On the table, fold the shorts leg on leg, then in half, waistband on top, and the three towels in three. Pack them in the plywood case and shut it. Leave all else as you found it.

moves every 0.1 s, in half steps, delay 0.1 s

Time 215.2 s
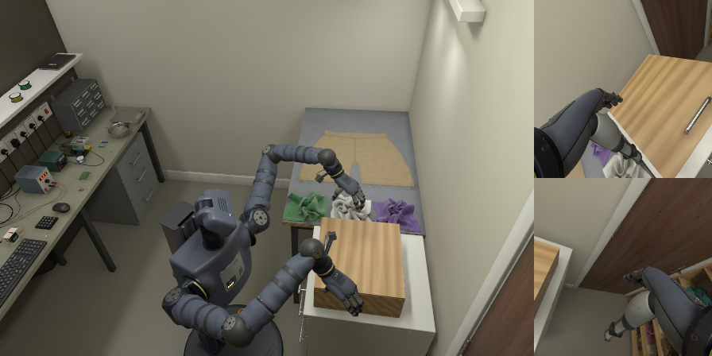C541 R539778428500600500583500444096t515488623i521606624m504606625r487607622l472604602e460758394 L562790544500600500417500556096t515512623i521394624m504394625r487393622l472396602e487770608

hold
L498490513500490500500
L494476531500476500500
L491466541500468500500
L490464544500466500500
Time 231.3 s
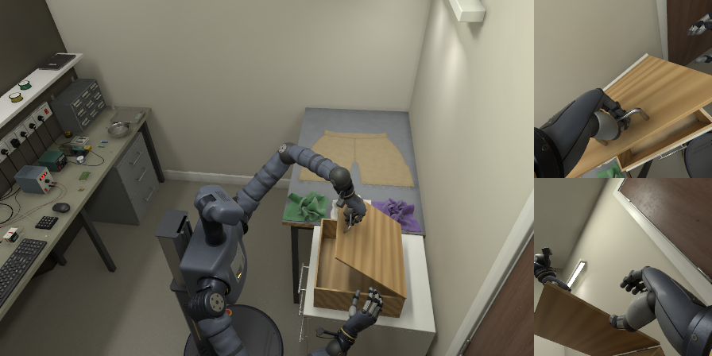C541 R563803447535480592553424463057t515511624i521583625m504583625r488584622l472586609e464848384 L559781511472596505406471520000t514455623i520449625m505451624r488453622l471446610e508750579

L509492500e522524490
hold
hold
hold
R500498513t500505500i500495500m500495500r500495500l500495500e505496502
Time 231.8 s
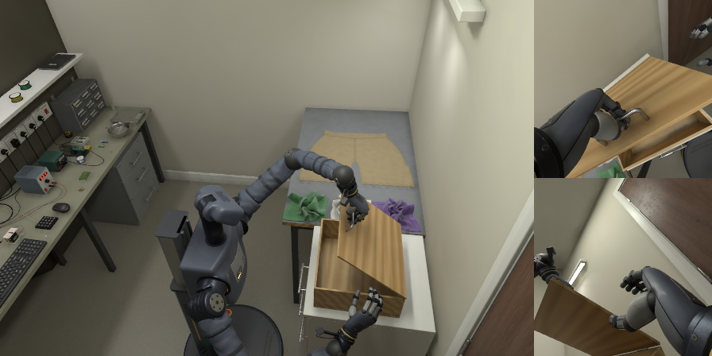C541 R563803447535480592553424463057t515511624i521583625m504583625r488584622l472586609e464848384 L560780511471596505406471519000t514455623i520449625m505451624r488453622l471446610e511754578

R503494530501500502500e512494505
R508490548502500504500t500503500i500498500m500499500r500496500e520496512
R510490561500500504500t501514498i500493499m500497499e527500520
R512492564t500504500i500498500m500498500e531500524
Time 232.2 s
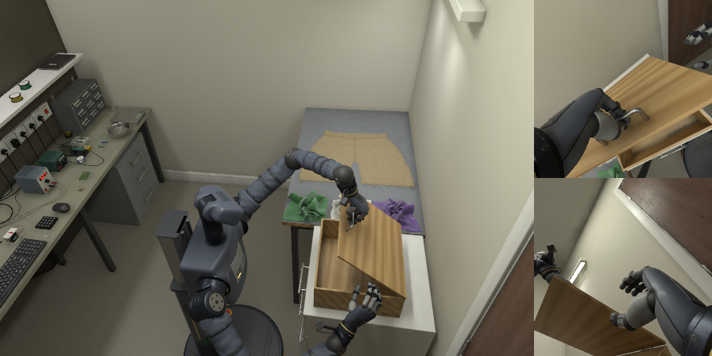C541 R564802453535479591554425463049t515515624i521579625m504579625r488579622l472581609e467847386 L560780511471596505406471519000t514455623i520449625m505451624r488453622l471446610e511754578

R514496563t500511498i500493499m500495499e533500528
R513500552t499494501i500503501m500500501e527502529
R509500538
R505500518
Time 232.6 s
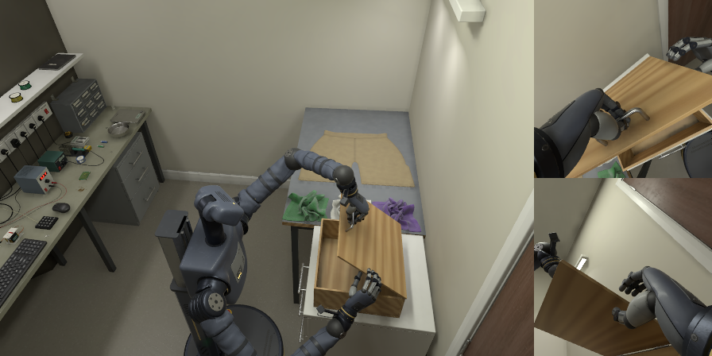C541 R567801467535480592555425463040t515521624i521575625m504577625r488579622l472580609e474848393 L560780511471596505406471519000t514455623i520449625m505451624r488453622l471446610e511754578

Ri500501500m500501500
hold
R500500500
Rt500505500i500495500m500495500r500496500l500496500
Rt500506500m500494500r500495500
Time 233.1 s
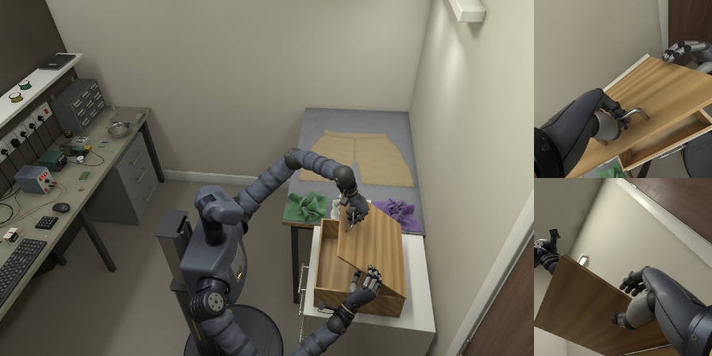C541 R567801469535480592555425463046t515517625i521578625m504578626r488579622l472580609e474848393 L560780511471596505406471519000t514455623i520449625m505451624r488453622l471446610e511754578

Ri500495500m500494500r500495500l500496500
Rt500505500i500495500m500494500r500495500l500496500
Rt500505500i500495500m500494500r500495500l500496500
Rt500505500i500495500m500494500r500495500l500495500
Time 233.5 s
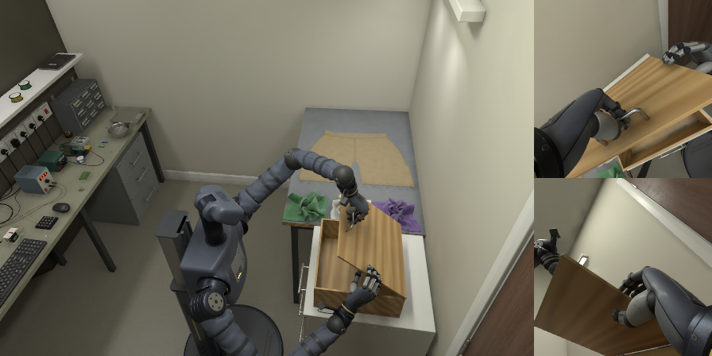C541 R567801469535480592555425463033t515523625i521571626m504571626r488572622l472575609e474848393 L560780511471596505406471519000t514455623i520449625m505451624r488453622l471446610e511754578

Rt500505500i500494500m500494500r500495500l500495500
Rt500505500i500494500m500494500r500495500l500495500
Rt500505500i500494500m500494500r500495500l500495500
Rt500506500i500494500m500494500r500495500l500494500
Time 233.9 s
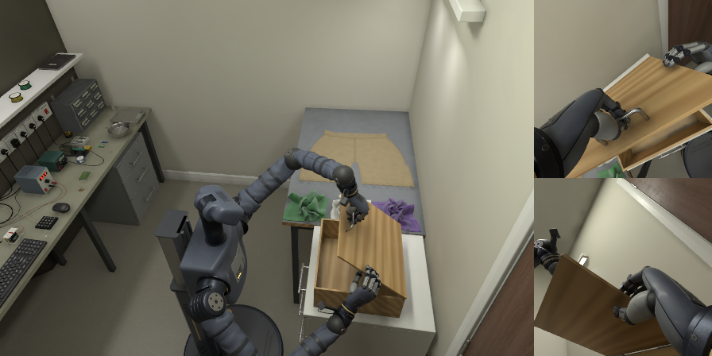C541 R567801469535480592555425463017t515530625i521563626m504562626r488565622l472568609e474848393 L560780511471596505406471519000t514455623i520449625m505451624r488453622l471446610e511754578

Rt500506500i500494500m500494500r500495500l500494500
Rt500506500i500494500m500494500r500494500l501494500
Rt500506500i500494500m500499499r500494500l501494500
Rt500502499i500498499m500497498r500492500l500492500
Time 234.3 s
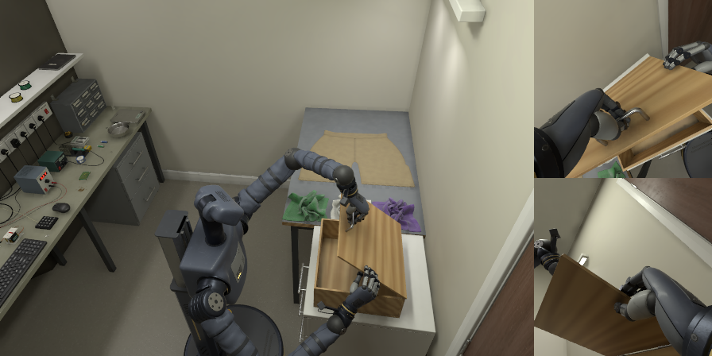C541 R567800469535480591555425463006t515536625i521557626m504556627r488558622l472561610e474848393 L560780511471596505406471519000t514455623i520449625m505451624r488453622l471446610e511754578

Rt501512495i500494497m500495497r500498499l500499500
Rt502522491i499490495m500493497r500496498l501497499
Rt503528488i499487495m500492497r501495498l501496499
Rt503526489r501496498l501497499
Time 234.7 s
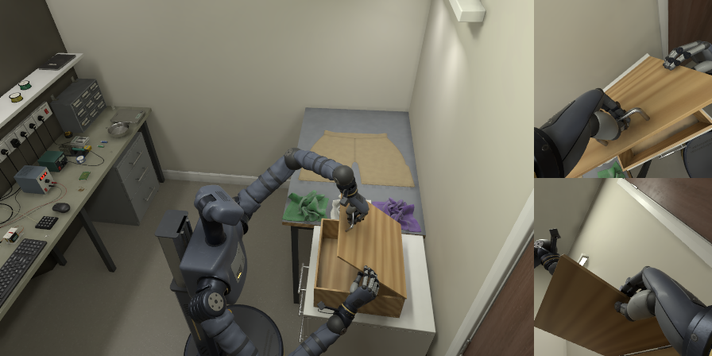C541 R567800469535480592555425463003t515537624i521555625m503555626r488556622l472559610e474848393 L560780511471596505406471519000t514455623i520449625m505451624r488453622l471446610e511754578

Rr501495498l501496499
hold
Rr500496498
Lt506468481l501504499
Lt504481490i500509495m499500499r499493501l499498500
Lt502507500i501488501m499484502r499484501l499488501
Lt501526502i500482501m499479502r499475500l500479500
Lt500528503i501479501m500483502r500483499l501483499
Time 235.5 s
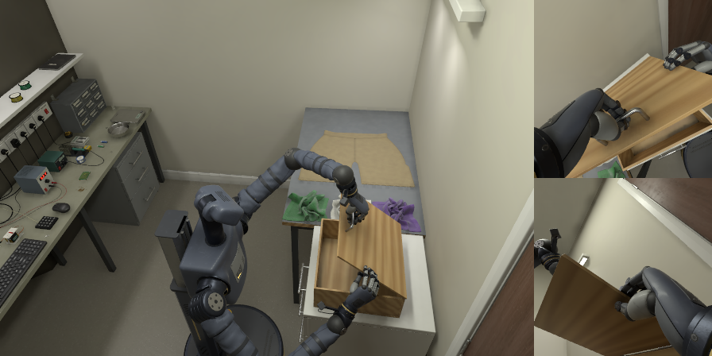C541 R567800469535480592554425463003t515537624i521555625m503555626r487556622l472559610e474847393 L560780511471596505406471519000t515455622i521446625m504446624r487446623l471442611e511754578

Lt500520501i500486500m500488500r501491499l501492499
Lt500507500r501494499l501495499
hold
hold
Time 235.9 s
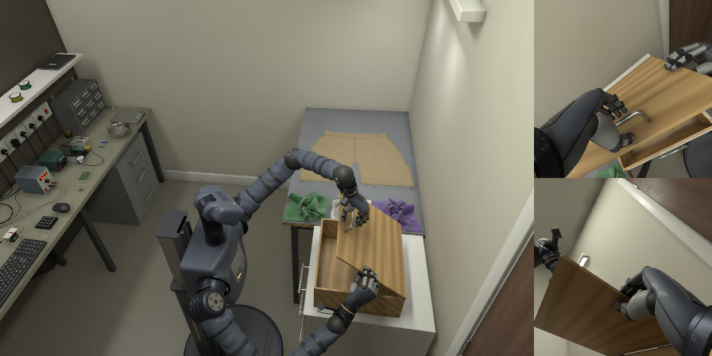C541 R567801469535480592555425463003t515537624i521554625m503555626r487556622l472559610e474848393 L560780511471596506406471519041t515482624i521425626m504426625r487426622l472424610e511753578

hold
hold
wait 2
Le510514497
Le517524498
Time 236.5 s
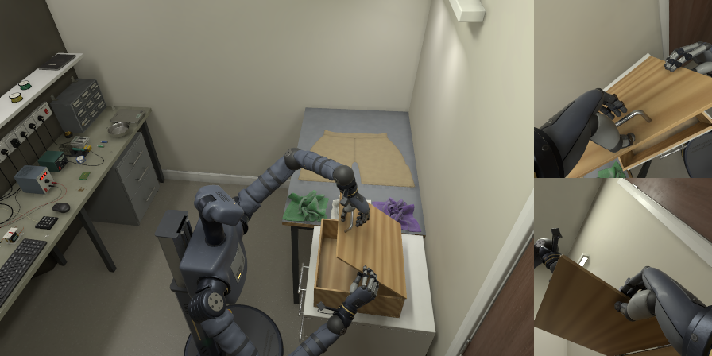C541 R567801469535480592555425463003t515537624i521554625m503555626r487556622l472559610e474848393 L560780511471596506406471519042t515482625i521425625m504425625r487424621l472422610e511754577

L503498501t500504500i500495500m500495500r500496500l500495500e514522497
L506488499500500496500t500505500r500495500e507508496
L508474498497500490500m500496500e496492500
L511460499495500482500e476466506
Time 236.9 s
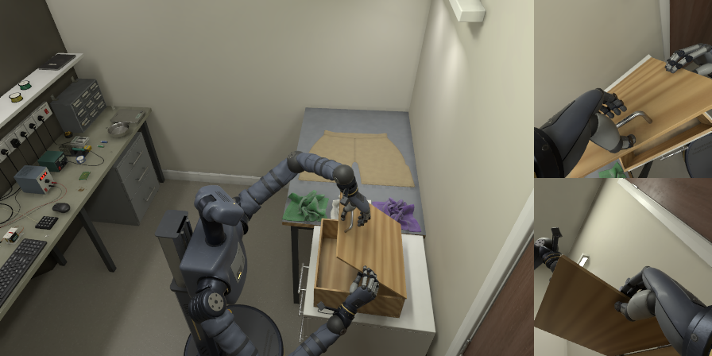C541 R567801469535480592555425463003t515537624i521554625m503555626r487556622l472559610e474848393 L561778511474596505406473519050t515486625i521421625m504421625r487420621l472418610e513757577

L509454500496498480500e476468506
L505462504498496483500e483480507
L502476508498494488500e483484511
Rt503526489i499489495m501494497 L496482518500492491500e477482517
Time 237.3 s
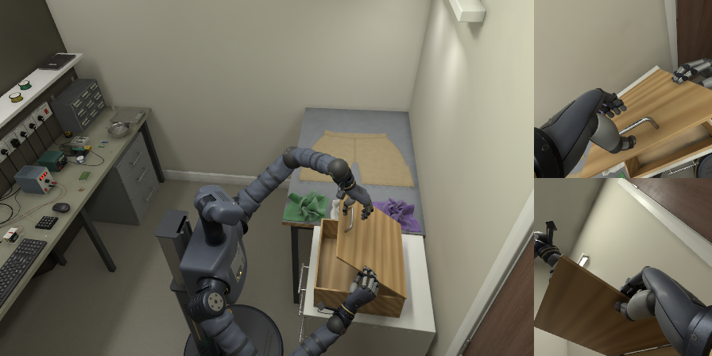C541 R567801469535480592555425463003t515537625i521554625m503555626r487556622l472559610e474847393 L563770511486599502403486518052t515487625i521420625m504420625r487420621l472418610e509752578

L488486529501490493500
L483488536499488494500
L477488542499488494500
L470490550499488494500
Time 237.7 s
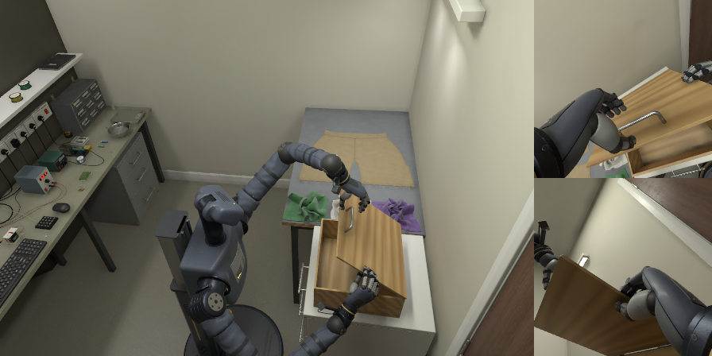C541 R567801469535480592555425463003t515537624i521554625m504555626r487556622l472559610e474847393 L560766518492600501401492509052t515487625i521420625m504420625r487420621l472418610e503749585

L464490559500490496500
L457492567500490496500
L452494574500488496500
L445496582500488496500e457528564
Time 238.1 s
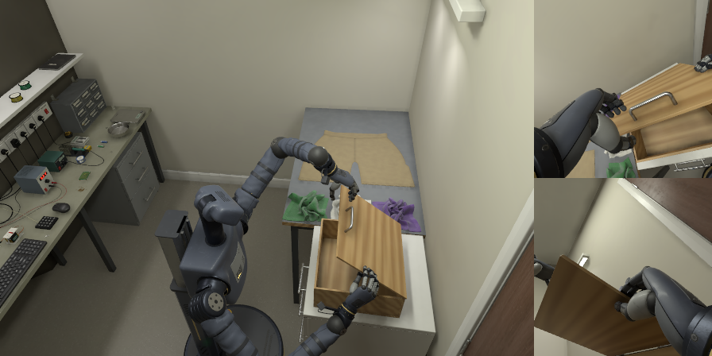C541 R567801469535480592555425463003t515537624i521554625m504555626r487556622l472559610e474847393 L552765530496600500400496502052t515487625i521420625m504420625r487420621l472418610e497750594

L443496583500490496500e455532563
L451498570500492496500e451520552
L464500551501494497500e458512536
L480500527
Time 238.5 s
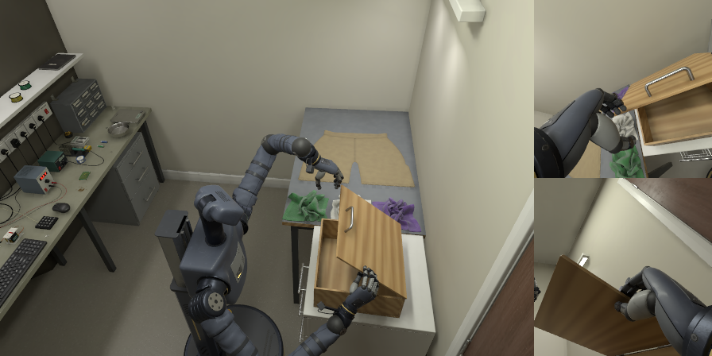C541 R567801469535480592555425463003t515537624i521554625m504555626r487556622l472559610e474848393 L541764546500600499400500494052t515487625i521420625m504420625r487420621l472418610e487756607

hold
Rm501495498l501496499
hold
R503496501
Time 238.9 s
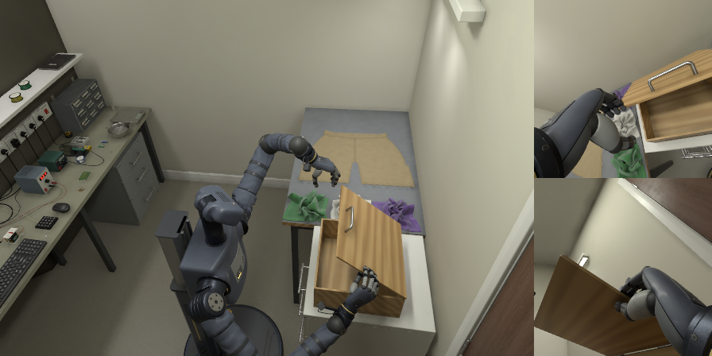C541 R567801469535480592555425463003t515537624i521554625m504555626r487556622l472558610e474848393 L539764548500600500400500494052t515487625i521420625m504420625r487420621l472418610e484757610

R508490498502500508500
R517482498505500513500
R527472495506502519500
R533468494506502524500
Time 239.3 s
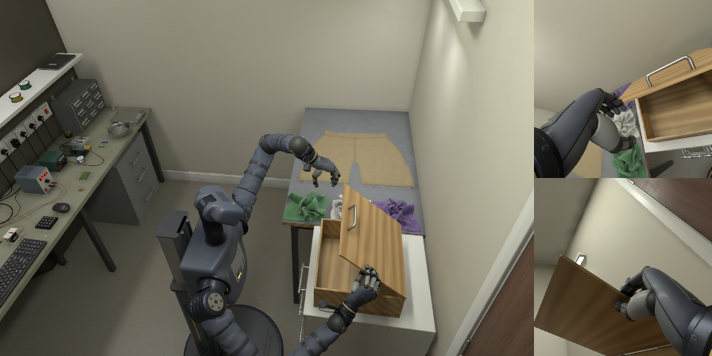C541 R569798468536481591559429462003t515537624i521554625m505555626r487556622l472558610e475847393 L539764548500600500400500494052t515487625i521420625m504420625r487420621l472418610e484757610

R537468493505500527500
R539468492505500527500
R539472492505502527500
R541474491507502526500
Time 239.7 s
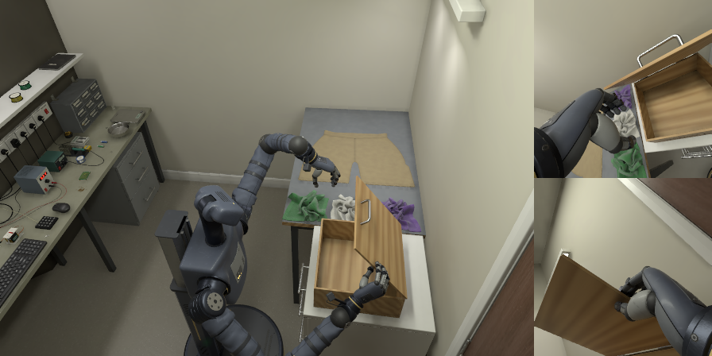C541 R578791467539486591572444460003t515537624i521554625m505555626r487556622l472558610e480845397 L539764548500600500400500494052t515487625i521420625m504420625r487420621l472418610e484757610

R541476491507500526500
R543478490505500527500
R545480491505502527500
R545482491505502527500
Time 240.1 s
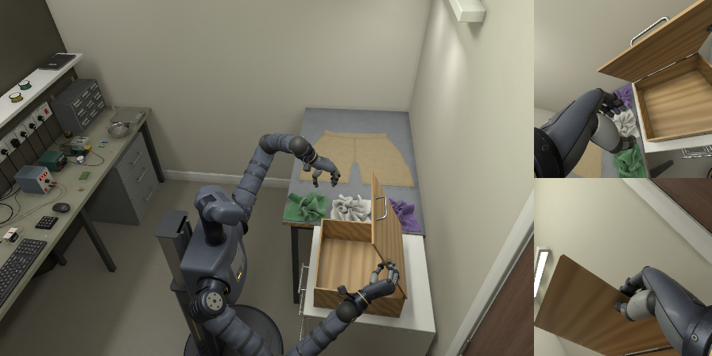C541 R587786465542490590581460458003t515537624i521554625m505555626r487556622l472558610e486842403 L539764548500600500400500494052t515487625i521420625m504420625r487420621l472418610e484757610

R545484491507502526500i499489496m500495498r501496498l502495498
R547486490506502524500
R547488490504502525500
R547490490505500527500l501497499
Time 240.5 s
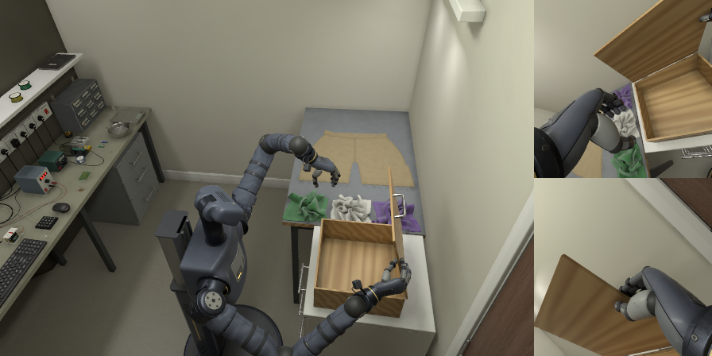C541 R596783463543493590586475457003t515537624i522555625m504555626r488556621l473558609e491838406 L539764548500600500400500494052t515487625i521420625m504420625r487420621l472418610e484757610

R547492490505500527500
R549494489505502527500
R549498489505502527500e524446507
R544500490504502525500e522444502
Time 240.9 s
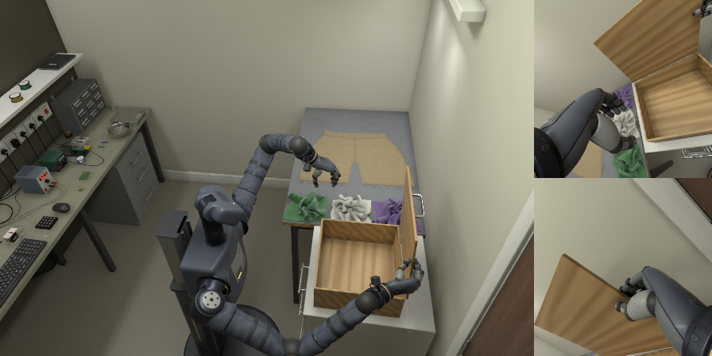C541 R606781461544498590590493456003t515537624i522555626m504555626r488556621l473558609e497828409 L539764548500600500400500494052t515487625i521420625m504420625r487420621l472418610e484757610

R536500492503502521500e518452504
R526500493503502514500
R513500495502502508500
hold
